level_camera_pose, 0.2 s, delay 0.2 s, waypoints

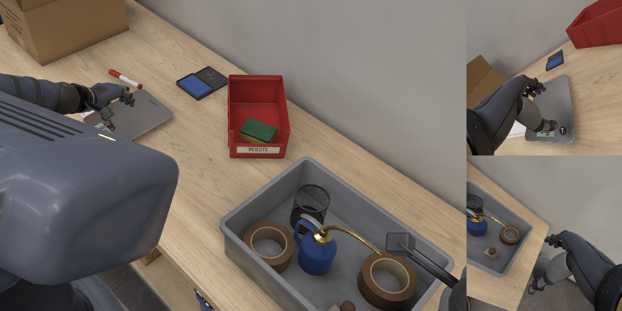R 315 583 252, 0 100 0, 72 0 69, 96, tips 15 -12 123, 21 106 124, 4 106 125, -13 107 122, -28 104 102. L -283 816 895, 12 97 23, -45 26 -86, 72, tips 15 -3 124, 21 -91 126, 4 -91 125, -13 -91 122, -28 -92 108. Camera 903, 2 74 68, 100 -3 0
R579646313500600500572500569096t500500500i500500500m500500500r500500500l500500500 L429704474512597523455526414072t500500500i500500500m500500500r500500500l500500500

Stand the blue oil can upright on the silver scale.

L452689456512597520448523418073t500501500r500499500l500501500
